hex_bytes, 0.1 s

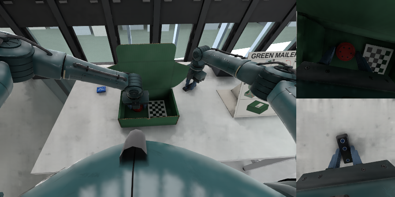R 249 496 514, 0 100 -1, 55 -1 -84, 29. L -54 492 360, -1 97 25, 100 0 5, 62. Base. Head -5 50. Camera 512, 0 77 64, 100 0 0

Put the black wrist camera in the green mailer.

83A7EB73F7FE7FD8ABD2683B80070A8008008006FC800800800800800
